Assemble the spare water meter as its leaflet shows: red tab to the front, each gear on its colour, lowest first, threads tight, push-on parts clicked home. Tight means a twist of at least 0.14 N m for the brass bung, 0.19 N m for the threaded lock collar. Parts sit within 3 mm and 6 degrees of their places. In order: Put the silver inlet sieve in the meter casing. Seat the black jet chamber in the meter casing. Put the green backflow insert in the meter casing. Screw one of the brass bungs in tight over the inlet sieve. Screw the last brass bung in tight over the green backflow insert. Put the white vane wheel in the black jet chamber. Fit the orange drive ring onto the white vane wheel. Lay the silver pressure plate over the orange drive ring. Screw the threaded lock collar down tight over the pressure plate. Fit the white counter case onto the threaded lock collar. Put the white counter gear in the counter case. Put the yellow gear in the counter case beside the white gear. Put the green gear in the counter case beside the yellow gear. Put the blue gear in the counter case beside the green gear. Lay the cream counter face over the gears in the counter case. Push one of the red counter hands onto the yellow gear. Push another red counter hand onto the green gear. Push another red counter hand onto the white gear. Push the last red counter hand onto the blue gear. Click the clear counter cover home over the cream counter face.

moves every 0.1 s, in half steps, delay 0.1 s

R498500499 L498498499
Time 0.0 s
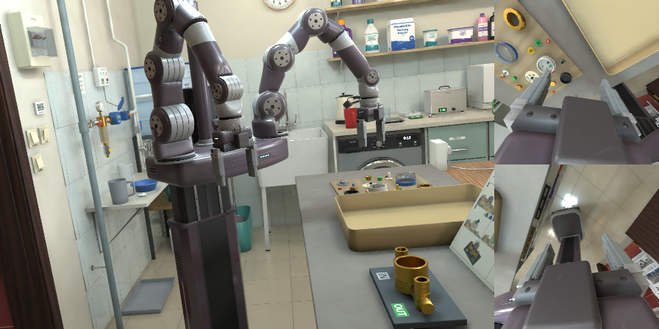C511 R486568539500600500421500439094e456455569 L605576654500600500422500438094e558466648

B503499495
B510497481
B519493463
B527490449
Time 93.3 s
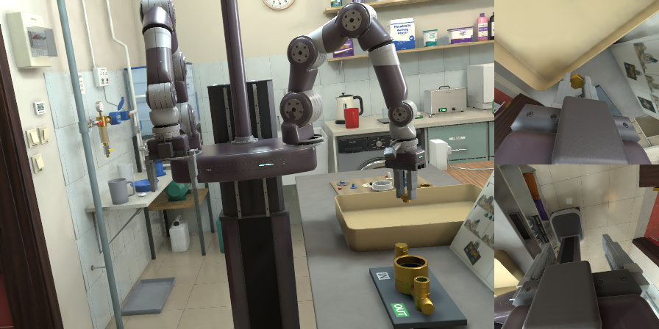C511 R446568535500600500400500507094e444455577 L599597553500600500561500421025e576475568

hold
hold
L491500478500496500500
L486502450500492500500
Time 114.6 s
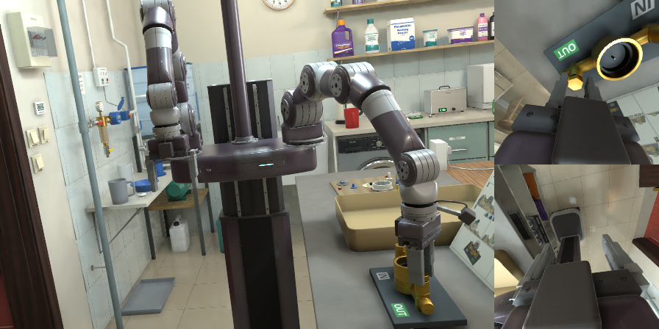C511 R447568535500600500400500507094e444455578 L575614467500600500568499573035e560513520

L499498502500414500500
L498498504500398500500
L498498504500396500500
L499496502500396500500
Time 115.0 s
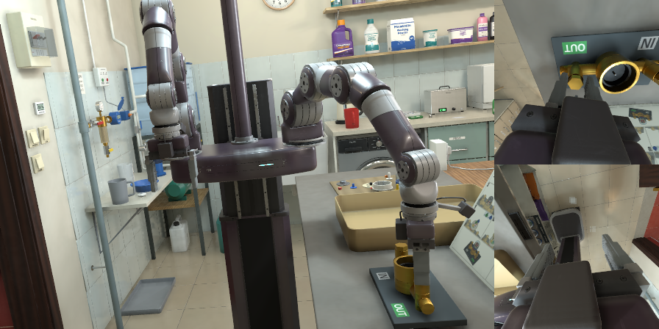C511 R446568535500600500400500507094e444455578 L575614467500600500512500599036e560513520

L499498502500396500500
L499498502500396500500
L499498502502396501500
L499496502502396501500
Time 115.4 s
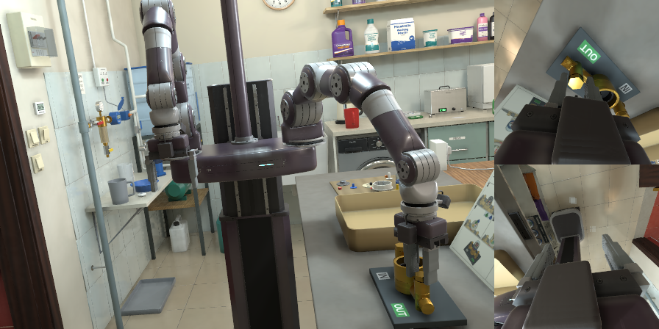C511 R446568535500600500400500507094e444455578 L575614467500600500438500579036e560513520

L498498504500396500500
L498498504500396500500
L499498502500398500500
L499498502500398500500
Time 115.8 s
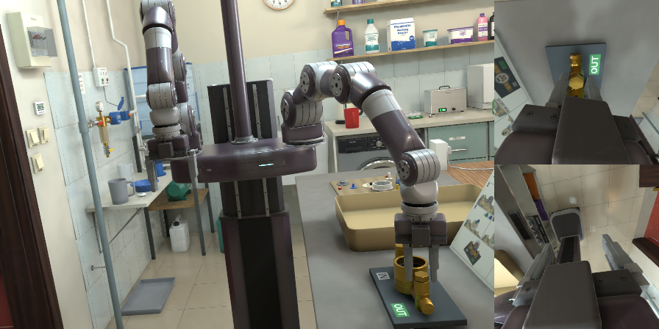C511 R446568535500600500400500507094e444455578 L575614467499600500401499511036e560513520

L497498501502396501500
L497496501502396501500
L499498502500408500500
L498498504500444500500
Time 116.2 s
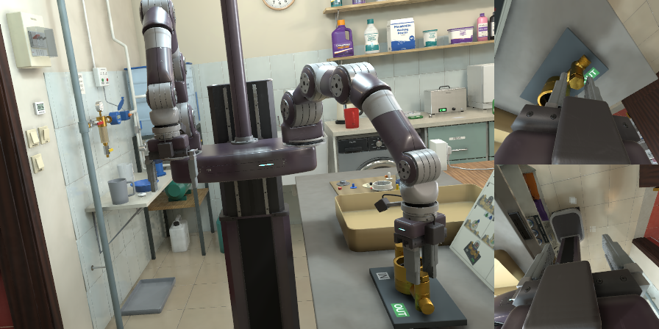C511 R446568535500600500400500507094e444455578 L575614467499600500421500439035e560513520

L498498504500482500478
L499496502
hold
hold
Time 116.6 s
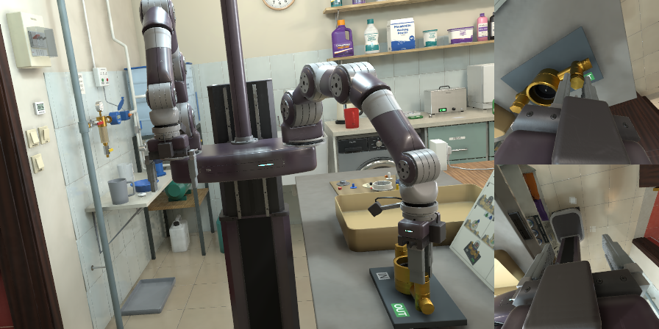C511 R446568535500600500400500507094e444455578 L575614467499600500431500427025e560513520

L501498503500510500500
L501498503500554500500
L501498503498596499500
L501498503498616499500
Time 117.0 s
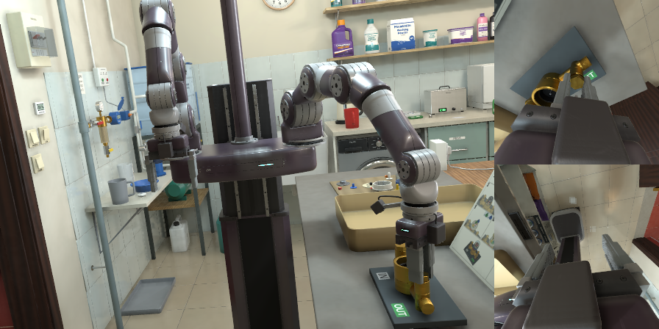C511 R446568535500600500400500507094e444455578 L575614467499600500409499458025e560513520

L501498503498618499500
L499498502498618499500
L499498502498616499500
L499498502498616499500
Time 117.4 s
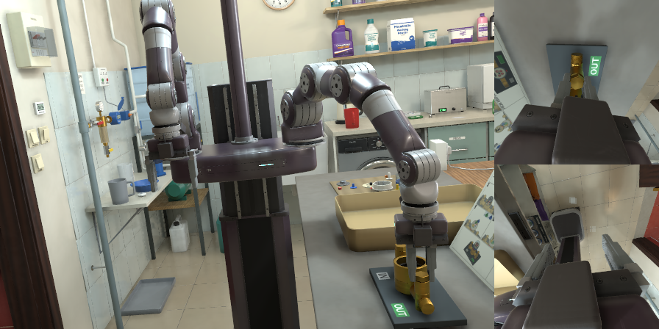C511 R447568535500600500400500507094e444455578 L576614467500600501410500544025e560513520

L498498504498618499500
L498498504498618499500
L498498504500618500500
L498498504500618500500
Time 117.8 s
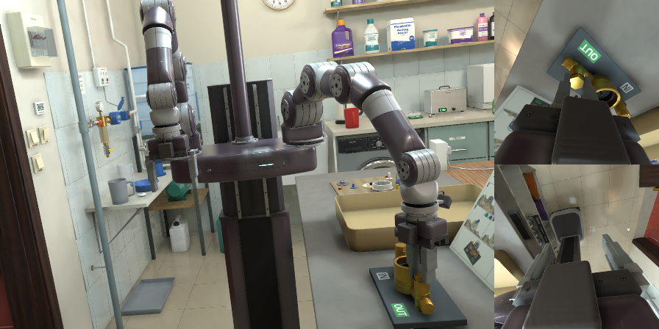C511 R447568535500600500400500507094e444455578 L576614467500600500477500597025e560513520

L497498505500618500500
L497498505500618500500
L497498505499606502500
L496498507500564500500
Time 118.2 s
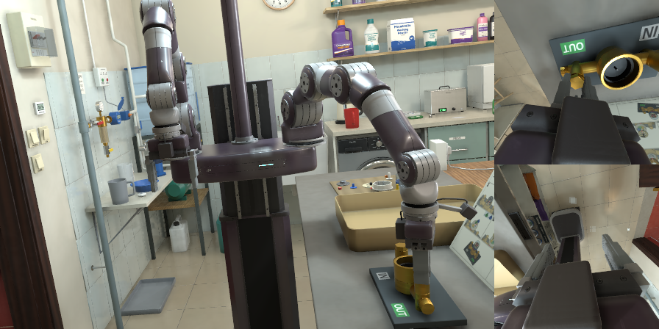C511 R447568535500600500400500507094e444455578 L576614466500600500558500581025e560513520

L496498507500522500500
hold
hold
L498496504500500500500
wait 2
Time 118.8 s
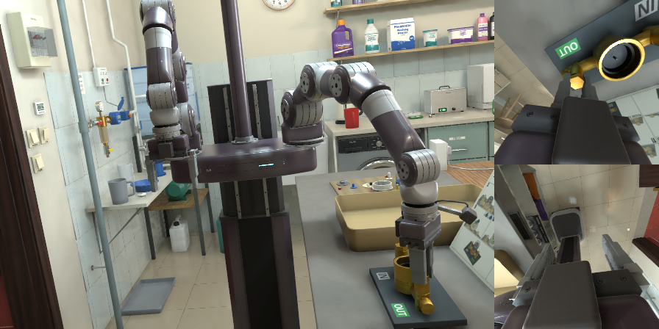C511 R446568535500600500400500507094e444455578 L576614466500600500566500576025e560513520

hold
L499498502
hold
hold
hold
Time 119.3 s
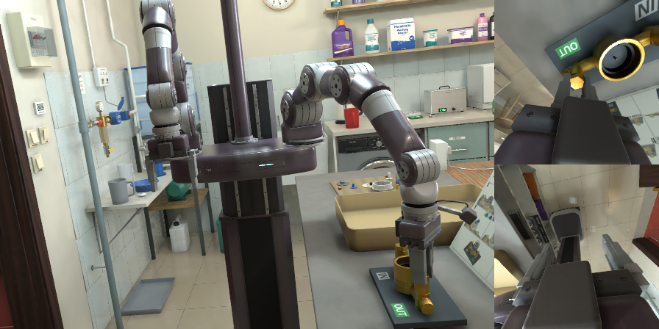C511 R446568535500600500400500507094e444455578 L576614466500600500565500576025e560513519

L498498504500500500511
hold
L499496502
L498478504
L498456508
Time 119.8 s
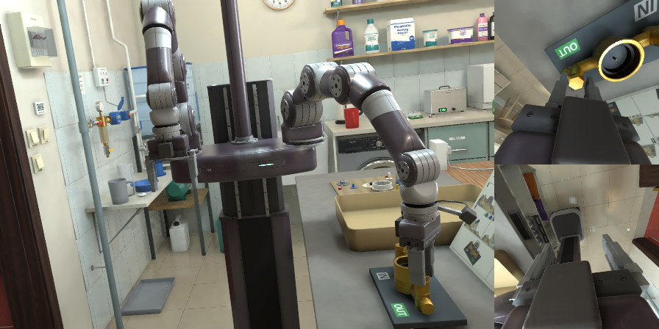C511 R446568535500600500400500507094e444455578 L576613466500600500566500576036e560512520

L505444534500492500500
L519446568500480500488
L530462599502466501500
L536480618502458501500
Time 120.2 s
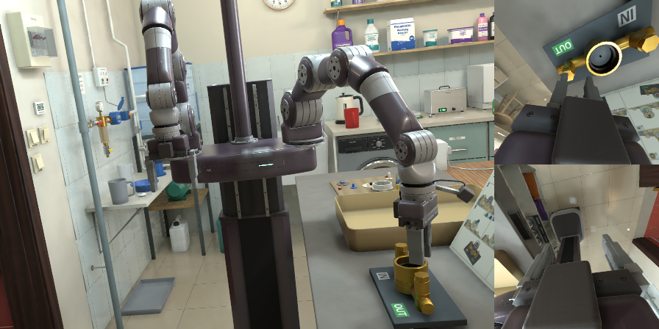C511 R446568535500600500400500507094e444455578 L579603476501600499558500582024e562497528

L537490625502454501500
L537492625502450501500
L537492625503448499500
L537492625503446499500
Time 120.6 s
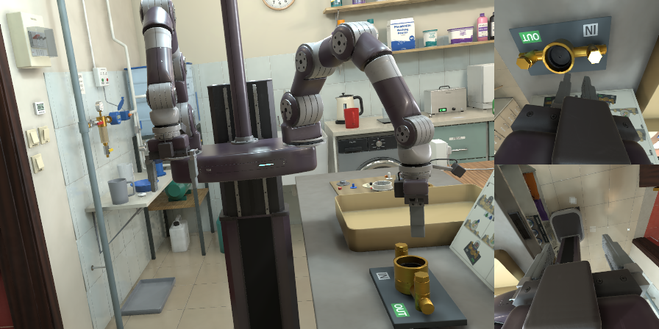C511 R447568535500600500400500507094e444455577 L587600502500600499525501597024e568486541

L537492625502444501500
L536492627502440501500
L536492627503436499500
L537492625503434499500
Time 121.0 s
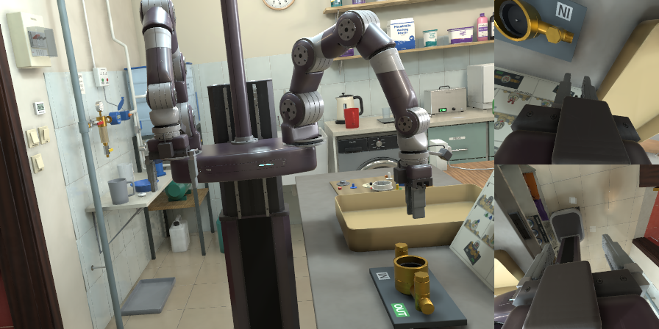C511 R447568535500600500400500507094e444455577 L596599528500600499483501598024e574479556

L537492623504434500500
L534492621504436500500
L530492603503446499500
L521494576503462499500
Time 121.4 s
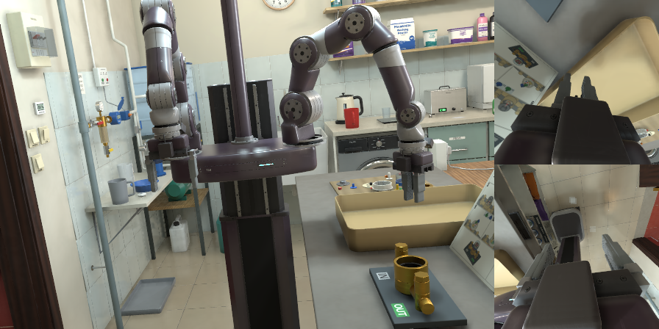C511 R447568535500600500400500507094e444455577 L604597554500600499439501580024e579476570

L510498546503480499500
L504498518
hold
hold
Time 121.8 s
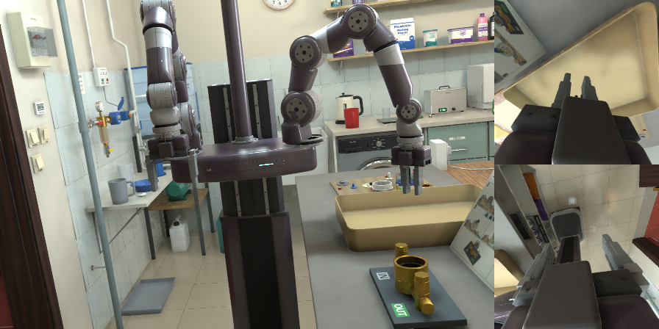C511 R447568535500600500400500507094e444455577 L607597562500600499430500571024e580476574

hold
B496500500
B488500500
B477500500
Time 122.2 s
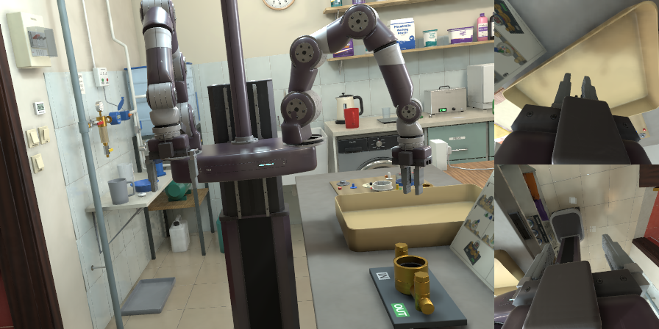C511 R447568535500600500400500507094e444455580 L607597562500600500430500571024e580476576

B467500500
B457500500
B448500500
B442500500
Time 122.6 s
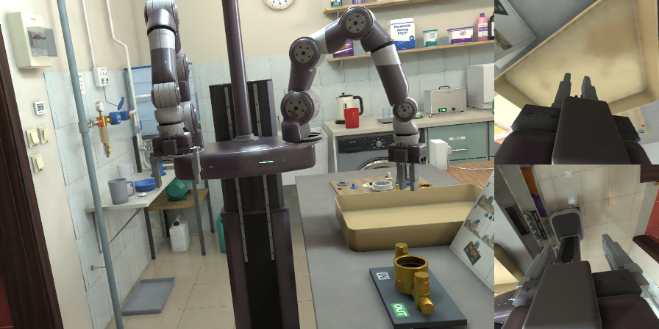C511 R448568552500600500400500507094e445455598 L608597579500600500430500571024e581475594

B437501500
B434501501
B433500501
B434500500
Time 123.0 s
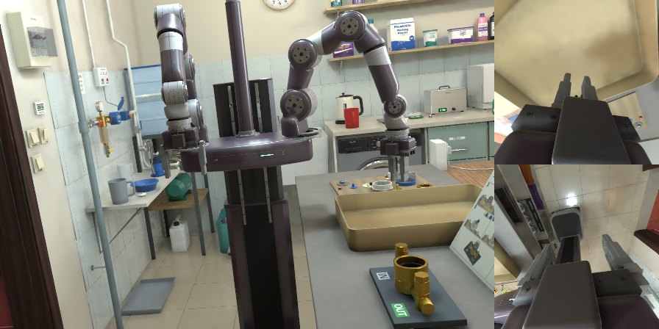C511 R450568579500600500400500507094e447455625 L610597606500600500430500571024e583476622

B437500500
B441500500
B447500500
B455500500
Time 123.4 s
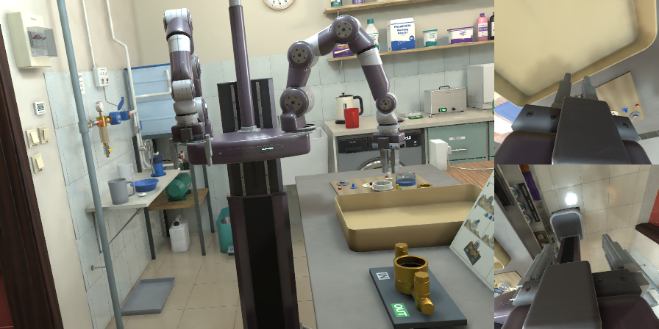C511 R452568607500600500400500507094e449455651 L612597634500600500430500571024e585476648

L497500496 B464500501
B474500500
B485500500
hold
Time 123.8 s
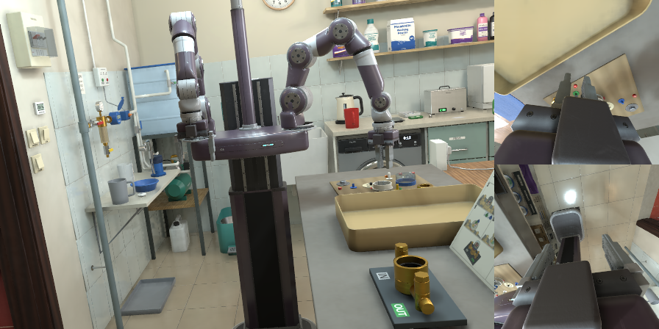C511 R453568621500600499400500507094e450455663 L613597648500600500430500571024e586476660

hold
hold
hold
hold
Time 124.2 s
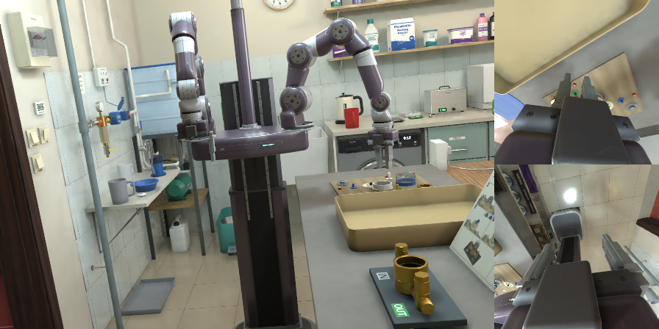C511 R453568620500600500400500507094e450455663 L613597647500600500430500571024e586476660

L510502523500486500500
L526508545500470500500
L542514567500454500500
L554518587500444500500
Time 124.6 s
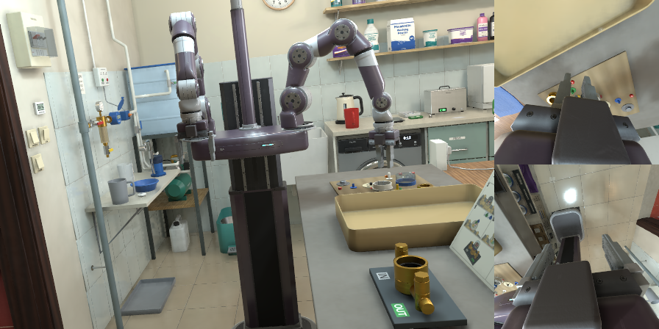C511 R453568621500600500400500507094e450455663 L617598654500600500420500560024e590478665

L561518599500440500500
L564518603501440498500
L564520603503442499500
L564520603503444499500
